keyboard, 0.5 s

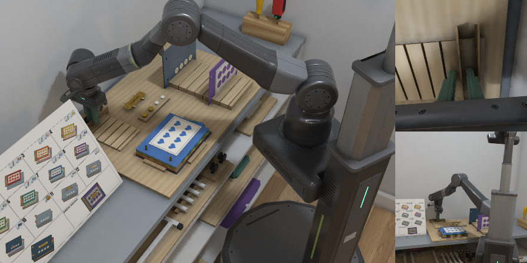R -352 1118 1222, 0 100 0, -85 0 52, 17. Base. Camera 1961, 0 69 72, 100 1 0

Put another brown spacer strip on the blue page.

> x13
